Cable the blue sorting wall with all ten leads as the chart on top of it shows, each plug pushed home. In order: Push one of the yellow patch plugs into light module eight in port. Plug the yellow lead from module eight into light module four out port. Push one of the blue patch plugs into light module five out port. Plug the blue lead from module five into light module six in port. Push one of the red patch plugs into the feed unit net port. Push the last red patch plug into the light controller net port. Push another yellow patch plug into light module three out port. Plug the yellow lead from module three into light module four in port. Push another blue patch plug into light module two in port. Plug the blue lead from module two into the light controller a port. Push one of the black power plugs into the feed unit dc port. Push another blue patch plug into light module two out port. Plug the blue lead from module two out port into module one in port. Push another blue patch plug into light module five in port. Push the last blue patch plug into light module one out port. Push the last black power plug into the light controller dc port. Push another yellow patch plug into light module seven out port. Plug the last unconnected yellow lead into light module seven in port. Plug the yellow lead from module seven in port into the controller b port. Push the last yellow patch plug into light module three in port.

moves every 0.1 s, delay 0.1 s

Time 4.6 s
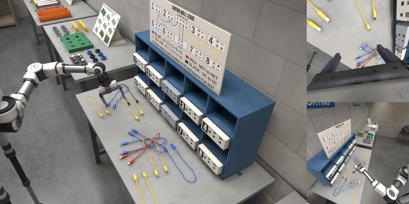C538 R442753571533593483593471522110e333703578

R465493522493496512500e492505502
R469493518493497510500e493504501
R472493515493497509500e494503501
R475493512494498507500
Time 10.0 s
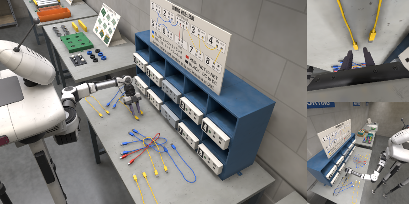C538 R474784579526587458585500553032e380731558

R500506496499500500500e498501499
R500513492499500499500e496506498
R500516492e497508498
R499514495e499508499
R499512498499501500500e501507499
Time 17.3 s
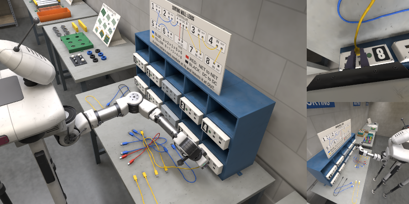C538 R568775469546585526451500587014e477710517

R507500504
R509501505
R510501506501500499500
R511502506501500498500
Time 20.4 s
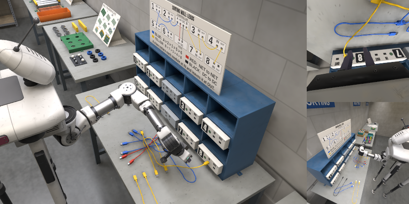C538 R542767474539586534433500574032e469702526

R458500550499475501500e472496528
R458500550499476501500e470496527
R457501550499476501500e467497527
R457501550499475502500e465499527
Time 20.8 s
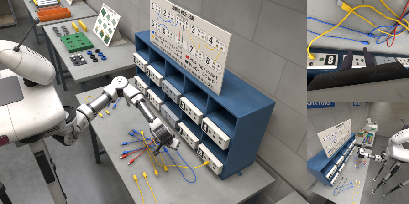C538 R525767494525587544413501549032e458700538

R457501550499475502500e463500526
R458503549499476501500e461499524
R458506549499476501500e459501523
R458510548499476501500e459505521
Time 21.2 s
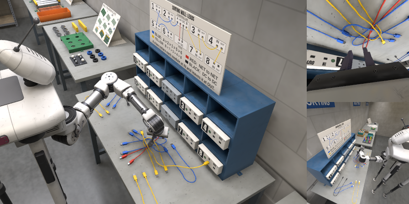C538 R508768514508588548401500517032e443700548

R458513548499476501500e458507519
R459516546499477500500e457508517
R465519541499481500500e462508513
R473523533500485500500
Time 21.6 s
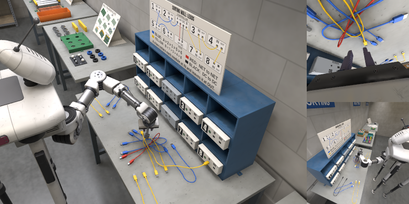C538 R491773532493588546401500484032e426702556

R482524523500491500500
R491520514500495500500
R497514507
R499508502
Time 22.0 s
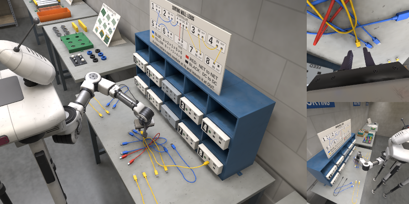C538 R485782541487589545404500473032e417707559

R500503500
hold
hold
hold
R500500500500500500489
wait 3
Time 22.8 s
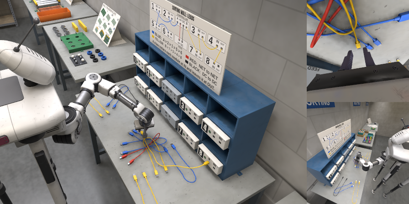C538 R485783541487589545404500473032e417708559

hold
hold
R499505501500501500500
R498512504501503500500
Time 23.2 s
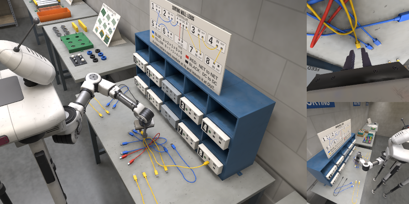C538 R485783541487589545404500473021e417708559

R497517505501504500500
R498517503e499505501
R502512501
R507506502
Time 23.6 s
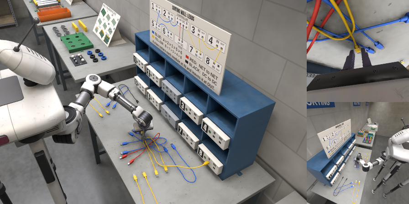C538 R484789543489588546403500477021e416711560

R510504502
R508505502
R505505501
R502504501
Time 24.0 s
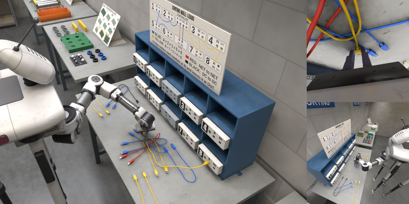C538 R487791543489588546403500476021e418712559

R501504501500500500479
hold
hold
hold
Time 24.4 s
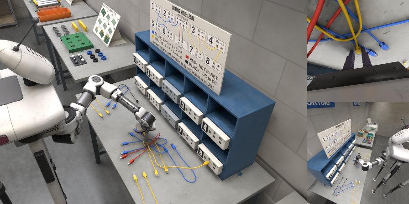C538 R487791543488588546403499476021e419712559

hold
hold
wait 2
R500501500500500500500
hold
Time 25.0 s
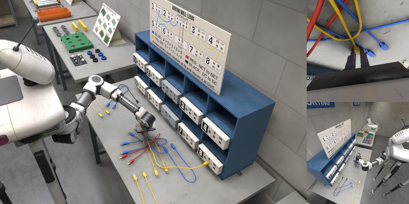C538 R487791543488588546403499476014e419712559

hold
hold
R500500500500500500500
hold
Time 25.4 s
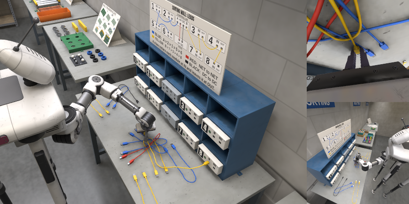C538 R487791543488588546403499476014e419712559

hold
hold
R500501500500500500518
hold
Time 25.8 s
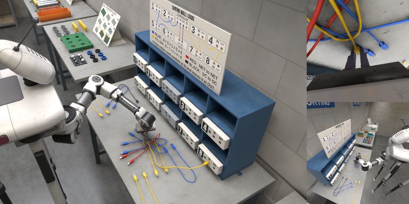C538 R487791543488588546403499476014e419712559

hold
hold
hold
hold
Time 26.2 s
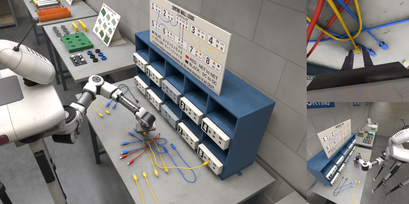C538 R487791543488588546403499476032e419712559

R500499500
R500492500500500499500
R501485499
R501482497501500499500
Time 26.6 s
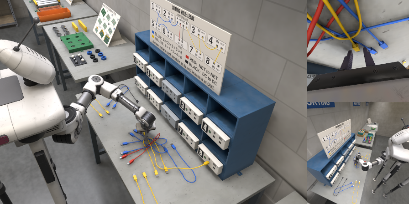C538 R487789543488588546403499476032e419712559

R502483496502500500500
R501489497502500501500
R501494499
R500498500501500500500
